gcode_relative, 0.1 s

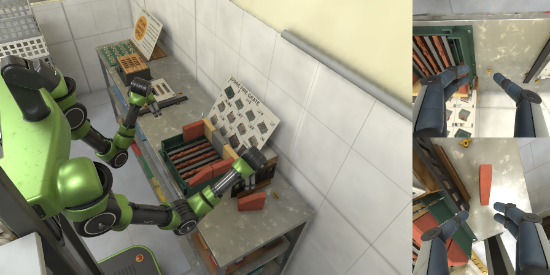R 677 -139 186, 3 -8 -100, -34 -94 7, 44, tips 0 -31 146, 12 30 147, -12 30 147. L 484 431 246, 29 -3 -96, 10 99 0, 43, tips 0 30 145, 12 -29 146, -12 -29 146. Base. Camera 142 -734 1247, 34 62 -71, 88 -48 1

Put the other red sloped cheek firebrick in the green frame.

T1 G91 G1 X2.5 Y-4.0 Z-13.9 A0.2 B0.2 C-0.5 S44.5
T2 G91 G1 X0.0 Y0.0 Z0.0 A0.0 B0.0 C0.0 S42.9
